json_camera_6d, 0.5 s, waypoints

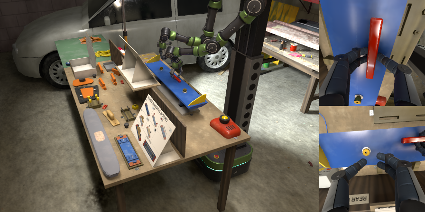R 31 -414 2330, 6 86 52, 43 44 -79, 23, tips 0 -21 145, 12 19 147, -12 19 146. L 135 -237 2241, -7 85 52, 90 -17 39, 15, tips 0 17 144, 12 -15 146, -12 -15 146. Base. Camera 1154, -1 -84 -54
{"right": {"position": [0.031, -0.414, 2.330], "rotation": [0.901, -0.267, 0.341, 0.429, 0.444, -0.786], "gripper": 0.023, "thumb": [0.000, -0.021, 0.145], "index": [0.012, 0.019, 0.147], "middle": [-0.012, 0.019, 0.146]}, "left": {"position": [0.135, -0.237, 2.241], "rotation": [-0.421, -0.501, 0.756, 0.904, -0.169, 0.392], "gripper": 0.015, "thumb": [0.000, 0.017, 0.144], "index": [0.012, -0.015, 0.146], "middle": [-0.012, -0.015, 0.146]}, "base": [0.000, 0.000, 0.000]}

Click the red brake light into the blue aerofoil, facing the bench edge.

{"right": {"position": [0.031, -0.414, 2.329], "rotation": [0.901, -0.267, 0.341, 0.429, 0.444, -0.787], "gripper": 0.023, "thumb": [0.000, -0.020, 0.145], "index": [0.012, 0.019, 0.147], "middle": [-0.012, 0.019, 0.146]}, "left": {"position": [0.136, -0.228, 2.246], "rotation": [-0.421, -0.502, 0.756, 0.904, -0.168, 0.392], "gripper": 0.000, "thumb": [0.000, -0.012, 0.128], "index": [0.012, 0.009, 0.135], "middle": [-0.012, 0.008, 0.135]}, "base": [0.000, 0.000, 0.000]}
